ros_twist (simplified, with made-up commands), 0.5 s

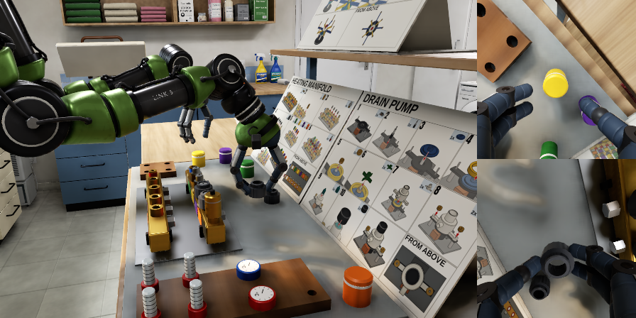R 620 -40 87, -1 0 -100, -97 23 1, 29, tips 0 -24 145, 12 22 147, -12 23 146. L 553 359 108, 0 0 -100, 76 65 0, 54, tips 0 36 145, 12 -35 146, -12 -35 146. Base. Camera 404 -755 377, 23 93 -30, 97 -25 -2

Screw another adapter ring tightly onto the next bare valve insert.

right_twist: {linear: {x: -0.141, y: 0.105, z: 0.072}, angular: {x: 0.01, y: 0.03, z: 0.69}}
right_gripper: {position: 0.015}
right_thumb: {thumb_x: 0.000, thumb_y: 0.000, thumb_z: 0.000}
right_index: {index_x: 0.000, index_y: 0.000, index_z: 0.000}
right_middle: {middle_x: 0.000, middle_y: 0.000, middle_z: 0.000}
left_twist: {linear: {x: 0.000, y: 0.000, z: 0.000}, angular: {x: 0.00, y: 0.00, z: 0.00}}
left_gripper: {position: 0.054}
left_thumb: {thumb_x: 0.000, thumb_y: 0.000, thumb_z: 0.000}
left_index: {index_x: 0.000, index_y: 0.000, index_z: 0.000}
left_middle: {middle_x: 0.000, middle_y: 0.000, middle_z: 0.000}
cmd_vel: {linear: {x: 0.000, y: 0.000}, angular: {z: 0.000}}
